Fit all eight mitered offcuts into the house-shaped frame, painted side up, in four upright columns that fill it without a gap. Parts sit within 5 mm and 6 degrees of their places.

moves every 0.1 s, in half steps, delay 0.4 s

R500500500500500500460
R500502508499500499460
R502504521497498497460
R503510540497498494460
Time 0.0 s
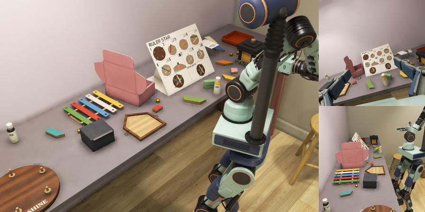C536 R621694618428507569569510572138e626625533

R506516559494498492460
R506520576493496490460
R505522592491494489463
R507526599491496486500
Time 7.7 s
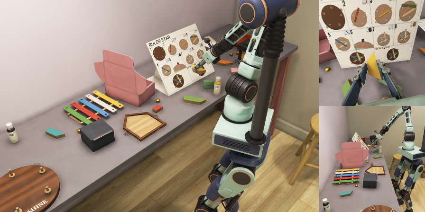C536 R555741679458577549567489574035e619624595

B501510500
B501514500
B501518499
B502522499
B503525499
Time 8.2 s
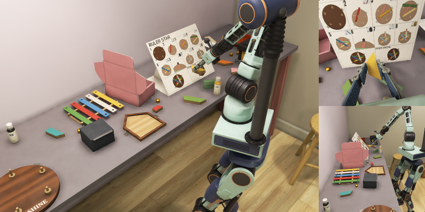C536 R554741678458577549567489574035e619624595

B503528500
B502530500
B502532499
B503535499
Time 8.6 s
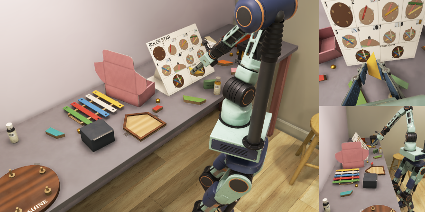C536 R550741671458577549567489574035e615624588

B504536499
B504537499
B503538499
B503538499
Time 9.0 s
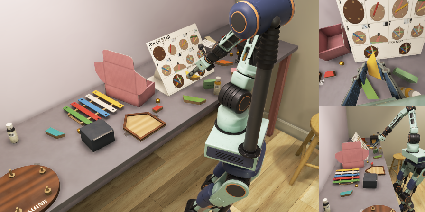C536 R543741657459577549567489573035e607624573

B503538499
B504536499
B504535499
R500500500 B503534499
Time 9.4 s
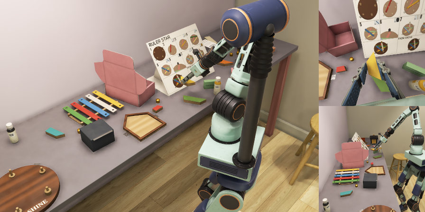C536 R536741644459577549567489573035e601624562

B502532500
B502529500
B503527499
B503524499
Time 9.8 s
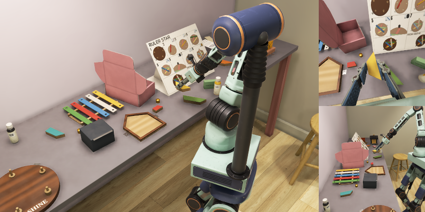C536 R527741629459577549568489573035e591624545

B502520500
B501516500
B501513500
B501509500
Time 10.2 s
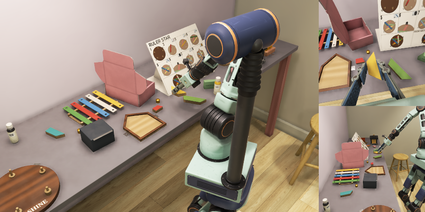C536 R521741619459577549568489573035e585624534

hold
hold
hold
R500486500
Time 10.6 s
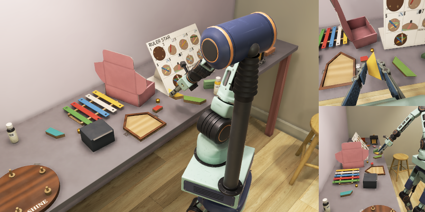C536 R518741613459577549568489573035e582624529

R497468500
R494446500
R489430500
R480412500
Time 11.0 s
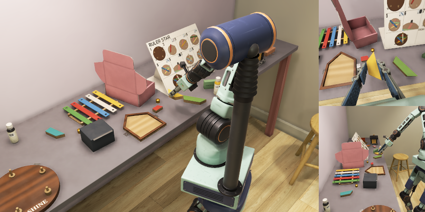C536 R518740614459577549568489573035e582624528

R470400502500500503500
R459404502
R449408503499500504500e434482450
R435416501e447490465
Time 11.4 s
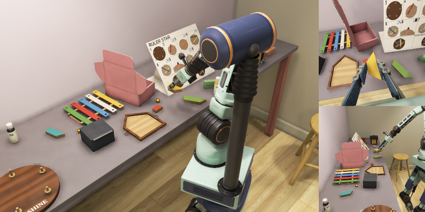C536 R516725614459577549568489573035e572617516

R422426497499502504500e466494478
R409448490497502506500e470498490
R399472480497502506500
R402508468497502506500
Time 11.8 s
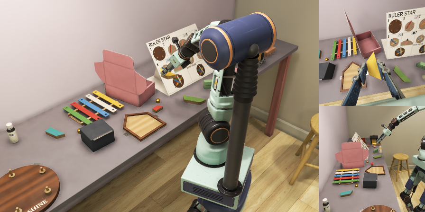C536 R505705614458577549568491572035e558612504

R413540460497502506500
R429566455497500506500
R443582455499500504500
R460584461500502503500
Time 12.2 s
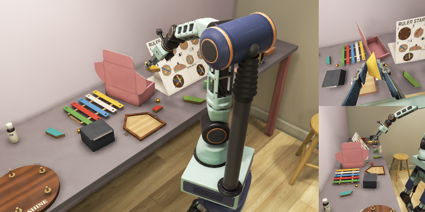C536 R485699610458577548570495571035e549612503

R473582468499502501500
R480576472
R484570479497500500500e456512519
R488568480497502500500e444516512
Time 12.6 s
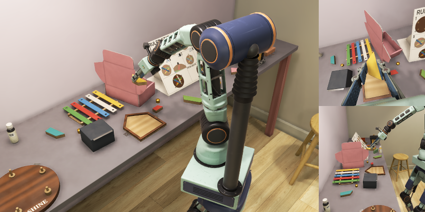C536 R471715601455576548571498570035e536613503

R487572479e422524502
R486586480499500501500e392540498
R486596483499500501500e374558497
R490588490e385562500
